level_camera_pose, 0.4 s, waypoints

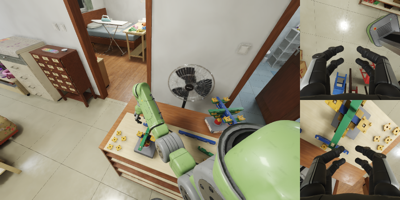R -44 661 483, 0 100 -1, -97 0 -26, 26, tips 18 -21 147, 18 21 147, -18 21 147, -18 -20 147. L -576 643 -26, 0 100 0, 99 0 -14, 31, tips 18 24 146, 18 -23 146, -18 -24 147, -18 24 146. Base. Head -25 45. Camera 1688, 0 70 71, 100 0 0
R489665371500600499403500474026t500500500i500500500m500500500r500500500 L356661244500600500599500486031t500500500i500500500m500500500r500500500 B500500500 E500500

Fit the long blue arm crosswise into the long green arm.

R489677383500600499424499435026 L356661244500600500599500486032
